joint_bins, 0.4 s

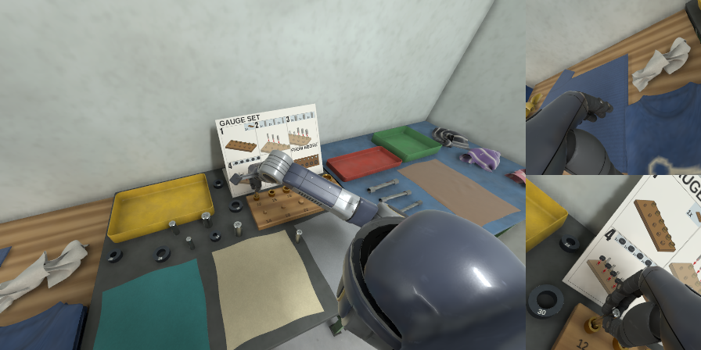R joints 66 58 -79 103 31 -74 43, 539 -316 85, 9 -4 -100, 97 -24 10, 1, tips 15 41 124, 24 56 125, 6 58 125, -10 43 56, -22 42 51. L joints 92 64 -48 114 66 -101 12, 372 442 222, 0 0 -100, -98 -21 0, 96, tips 15 12 123, 21 -106 124, 4 -106 125, -13 -107 122, -28 -104 102. Torso joints 572. Base. Head -34 41. Camera 102 -47 601, 62 -42 -66, -56 -83 0

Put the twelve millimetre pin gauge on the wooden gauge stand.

129 125 126 127 126 131 128 0 128 128 128 128 128 128 128 128 128 128 128 128 128 128 128 128 128 128 128 128 128 128 255 128 128 128 128 128 128 128 128 128 128 128 128 128 128 128 128 128 128 128 128 128
